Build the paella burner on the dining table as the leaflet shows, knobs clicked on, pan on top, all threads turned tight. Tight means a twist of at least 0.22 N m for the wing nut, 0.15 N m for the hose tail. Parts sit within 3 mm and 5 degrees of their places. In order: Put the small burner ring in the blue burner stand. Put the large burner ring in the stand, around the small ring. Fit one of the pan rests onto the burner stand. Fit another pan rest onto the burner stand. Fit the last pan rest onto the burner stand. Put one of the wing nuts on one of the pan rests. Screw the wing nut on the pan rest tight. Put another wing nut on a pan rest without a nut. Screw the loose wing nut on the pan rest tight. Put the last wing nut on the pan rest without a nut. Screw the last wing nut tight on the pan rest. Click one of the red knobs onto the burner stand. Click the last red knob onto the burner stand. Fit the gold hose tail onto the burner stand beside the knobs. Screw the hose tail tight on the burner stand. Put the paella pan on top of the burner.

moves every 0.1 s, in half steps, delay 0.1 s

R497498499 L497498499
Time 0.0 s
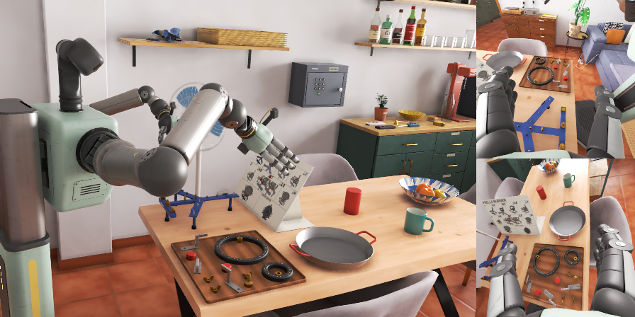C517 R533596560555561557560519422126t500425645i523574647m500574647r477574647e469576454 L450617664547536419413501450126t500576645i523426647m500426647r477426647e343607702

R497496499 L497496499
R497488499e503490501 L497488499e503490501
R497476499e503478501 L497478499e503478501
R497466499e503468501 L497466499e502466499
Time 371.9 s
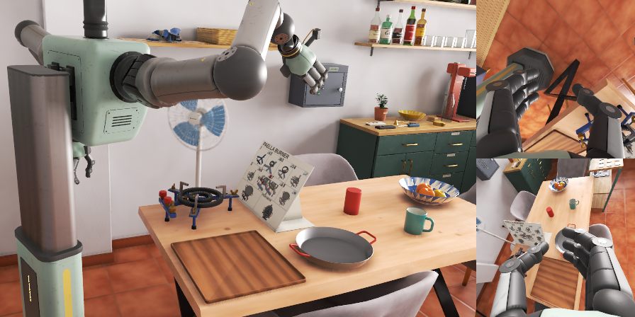C517 R556541565549561562567519428022t500480644i523519647m500519647r477519647e506528456 L356655650500600500549500587055t500537645i523465646m500464647r477465646e310525668

Re522530513
Re518522513
Re517520511
hold
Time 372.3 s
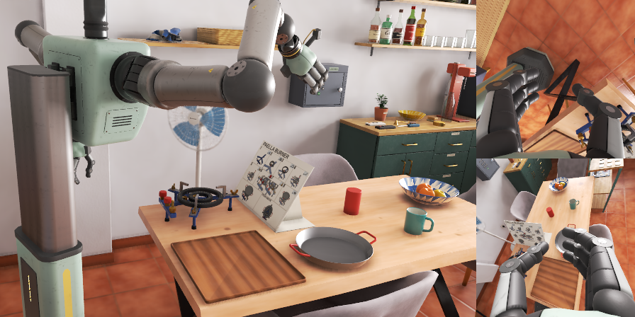C517 R556542566549561562567519428022t500480644i523519647m500519647r477519647e510532458 L357655650500600500549500587055t500537645i523465646m500464647r477465646e310525668

Re511510506
hold
Re508506505
hold
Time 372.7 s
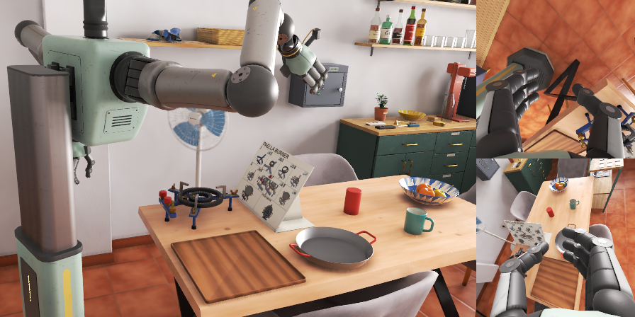C517 R556541566549561562567519428022t500480644i523519647m500519647r477519647e511535459 L356655650500600500549500587055t500537645i523465646m500464647r477465646e310525668

Re508506505
hold
hold
Re501506502
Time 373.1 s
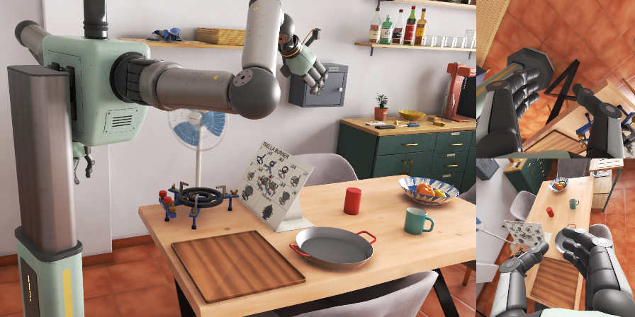C517 R556541566549561562567519428022t500480644i523519647m500519647r477519647e512536460 L356655650500600500549500587055t500537645i523465646m500464647r477465646e310525668

Re508506503
hold
hold
hold
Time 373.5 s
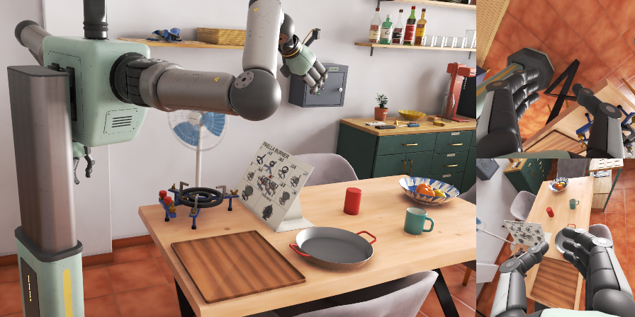C517 R556541566549561562567519428022t500480644i523519647m500519647r477519647e513537461 L356655650500600500549500587055t500537645i523465646m500464647r477465646e310525668

Re501500497
Re502502499
R497500499e502502499
Re500504500
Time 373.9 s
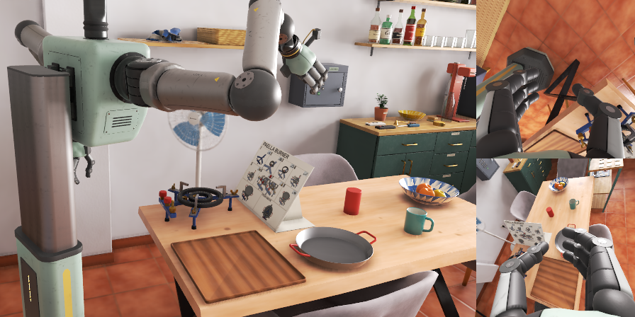C517 R556541566549561562567519428022t500480644i523519647m500519647r477519647e513537461 L356655650500600500549500587055t500537645i523465646m500464647r477465646e310525668

Re503502501
R499510503501504504500e505500502
R498536518504514511500e511498511
R499558530506522517500
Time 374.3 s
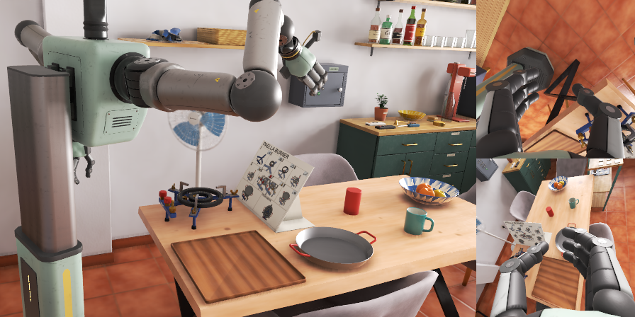C517 R556545567550562561563523425022t500480644i523519647m500519647r477519647e514537462 L356655650500600500549500587055t500537645i523465646m500464647r477465646e310525668

R500572534506528521500
R500578534508530521500e525496531
R500578534507530519500e524496534
R499578532507532519500e525492538
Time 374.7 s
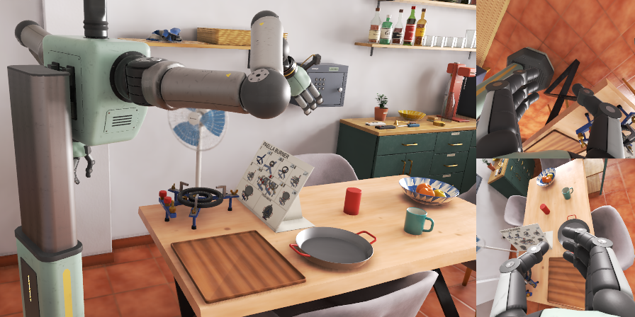C517 R557560574552566554544534416022t500480644i523519647m500519647r477519647e518536467 L357655650500600500549500587055t500537645i523465646m500464647r477465646e310525668

R499578530509532518500e524480540
R499576532508532516500e525468542
R499580532508532516500e528472551
R499582532508532516500
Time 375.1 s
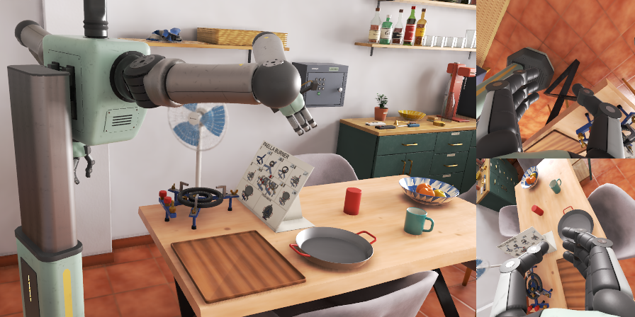C517 R557577582555570545518543412022t500480644i523519647m500519647r477519647e524532475 L356655650500600500549500587055t500537645i523465646m500464647r477465646e310525668

R499584532510534515500
R499582532510534515500
R499580530509534514500
R499578530511534511500
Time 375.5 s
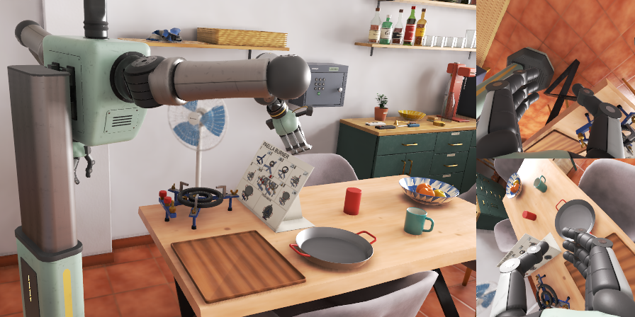C517 R558596589557574536490550414022t500480644i523519647m500519647r477519647e531530490 L356655650500600500549500587055t500537645i523465646m500464647r477465646e310525668

R499580532512534510500
R499580532512534510500
R501578530512534508500e514516587
R501580530512534508500e511520590
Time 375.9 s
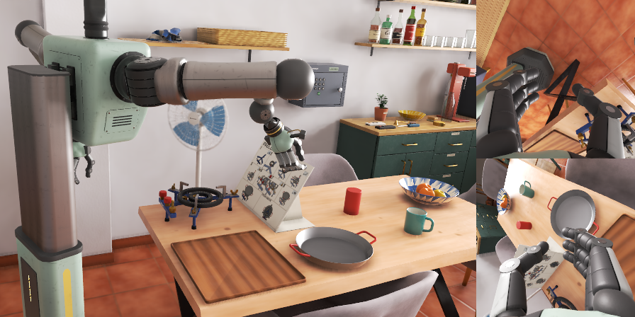C517 R558614596560576527464555425022t500480644i523519647m500519647r477519647e536533508 L356655650500600500549500587055t500537645i523465646m500464647r477465646e310525668

R501580530511534506500e505534586
R499578530511536506500
R499580530513536506500
R501580530512534504500
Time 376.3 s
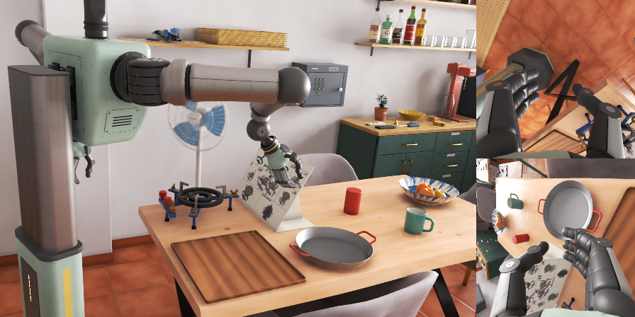C517 R558632603562577517443558442022t500480644i523519647m500519647r477519647e537540527 L356655650500600500549500587055t500537645i523465646m500464647r477465646e310524668

R501582530513534501500
R501580530513534501500
R502580527513536501500
R502580527513536501500
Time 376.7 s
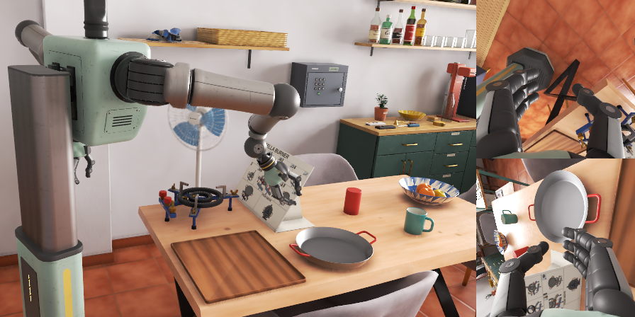C517 R559650610564577507430562464022t500480644i523519647m500519647r477519647e534552543 L356655650500600500549500587055t500537645i523465646m500464647r477465646e310525668

R500582528515534499500
R500580528514534497500
R501580525514534497500
R500578522514532497500
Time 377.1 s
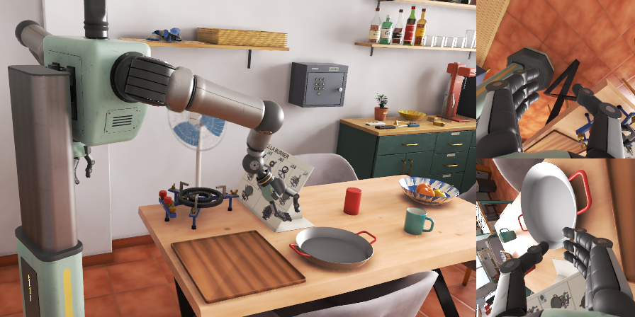C517 R559668616565576497424565491022t500480644i523519647m500519647r477519647e526567557 L356655650500600500549500587055t500537645i523465646m500464647r477465646e310525668

R501570513513528495500
R500550506509520496500
R501522502
R502502499502502499500
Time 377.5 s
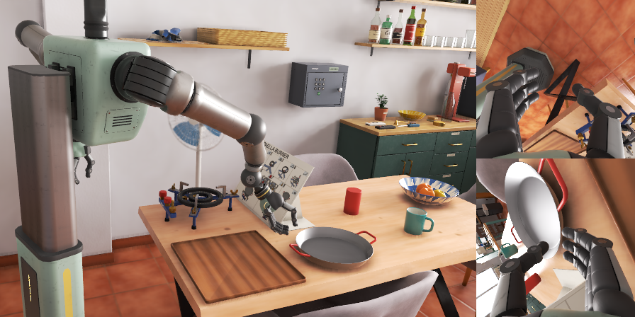C517 R559682619566575490426566510022t500480644i523519647m500519647r477519647e515579566 L356655650500600500549500587055t500537645i523465646m500464647r477465646e310525668

hold
R500498496
hold
hold
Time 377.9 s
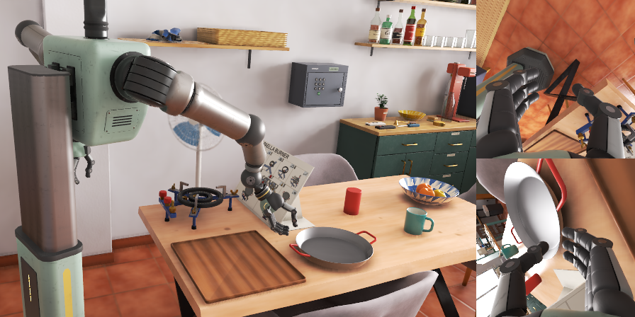C517 R559682619566575490426567510022t500480644i523519647m500519647r477519647e514580567 L356655650500600500549500587055t500537645i523465646m500464647r477465646e310525668

R501498497
hold
R501498497
R501498497
hold
R501500497
R507518491
R515540484
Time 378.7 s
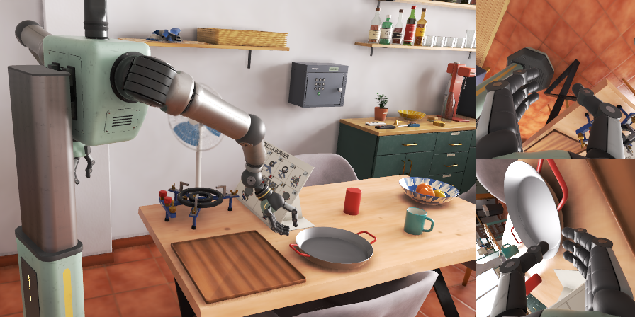C517 R560682619566575491426567510022t500480644i523519647m500519647r477519647e514579567 L356655650500600500549500587055t500537645i523465646m500464647r477465646e310525668

R521548483498502501500
R521540488
R516532492
R513522495i500499500m500499500r500499500
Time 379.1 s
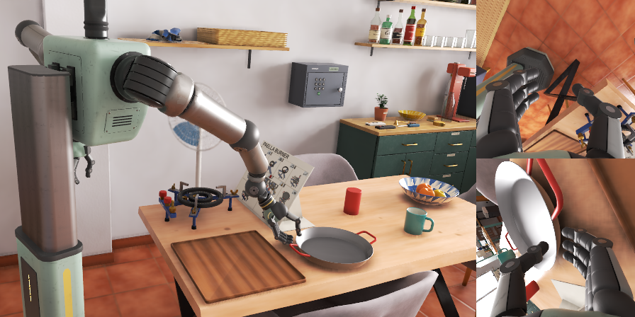C517 R564692616566575489426567510022t500480644i523519647m500519647r477519647e508586569 L356655650500600500549500587055t500537645i523465646m500464647r477465646e310525668

R509512495t500504501i500495500m500495500r500495500
R505506496
R503504497t500504500i500495500m500495500r500495500
R503502497t500505500i500495500m500495500r500495500
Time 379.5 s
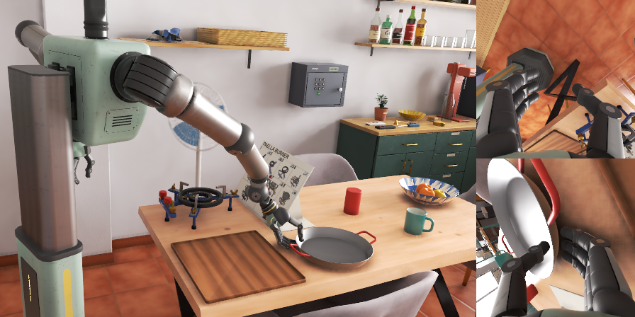C517 R566695616566575489426567510016t500482645i523516647m500516647r477516647e507587570 L356655650500600500549500587055t500537645i523465646m500464647r477465646e310525668

R503502497t500505500i500495500m500495500r500495500
R503502497t500505500i500495500m500495500r500495500
R500502496t500505500i500495500m500495500r500495500
Rt500505500i500495500m500495500r500495500
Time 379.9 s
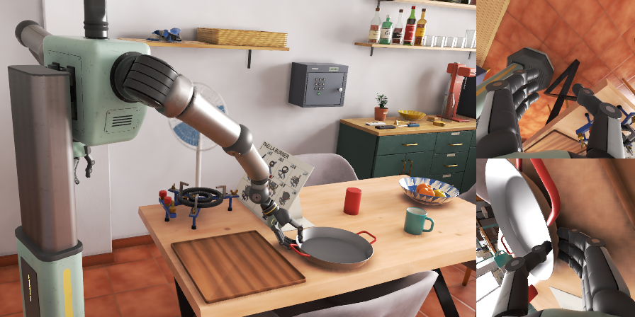C517 R567696616566575489426567510006t500487645i523510647m500510647r477510647e505588570 L356655650500600500549500587055t500537645i523465646m500464647r477465646e310525668

R499500496t500501500i500499500m500499500r500499500
Rt500510495i500496498m500496498r500496498
Rt500524486i500489494m500489494r500489494
Rt500535475i500482490m500482490r500482490
R499498498t500534475i500482490m500482490r500482490
Rt500534476i500482491m500482491r500482491
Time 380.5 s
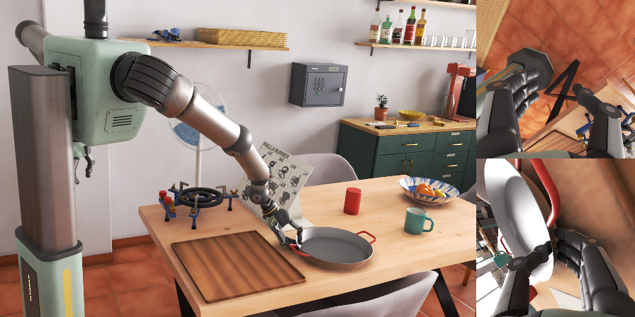C517 R567696616565575489426566510000t500491644i523506645m500506645r477506645e505589570 L356655650500600500549500587055t500537645i523465646m500464647r477465646e310525668

Rt500534476
Re500506494
Re507512478
R499498496e510516470
Re508518469
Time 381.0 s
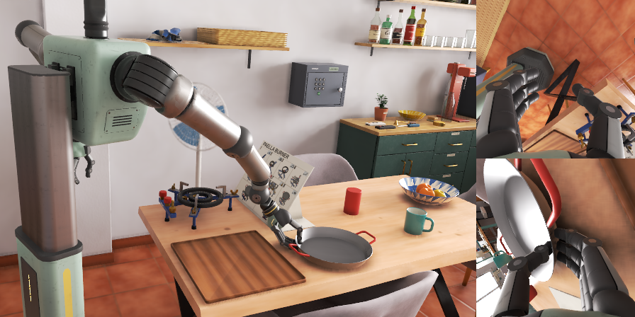C517 R567696616565575489426566510000t500491644i523506645m500506645r477506645e506590568 L356655650500600500549500587055t500537645i523465646m500464647r477465646e310525668

Re505520468
Re501522470
Re499524470
Re496524472
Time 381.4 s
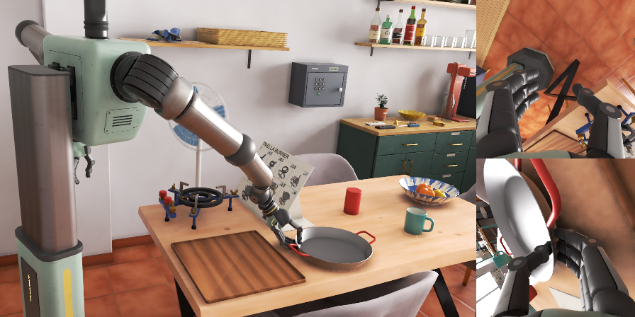C517 R566696616565575489426566510000t500491644i523506645m500506645r477506645e508594560 L356655650500600500549500587055t500537645i523465646m500464647r477465646e310524668

Re492524473
Re489524476
Re488524479
Re485524482
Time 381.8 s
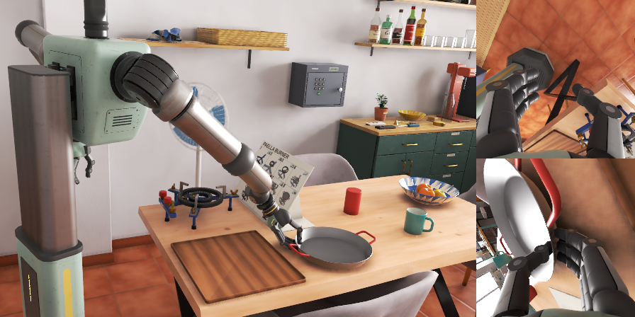C517 R567696616565575489426566511000t500491644i523506645m500506645r477506645e506600553 L356655650500600500549500587055t500537645i523465646m500464647r477465646e310525668

Re482522486
Re479522491
Re479520495
Re476520498
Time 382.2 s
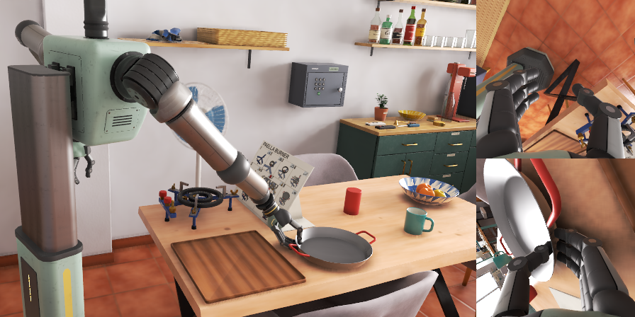C517 R567696616565575489426566511000t500491644i523506645m500506645r477506645e504604550 L356655650500600500549500587055t500537645i523465646m500464647r477465646e310525668

Re474518504
Re472516506
Re470516511
Re470514516
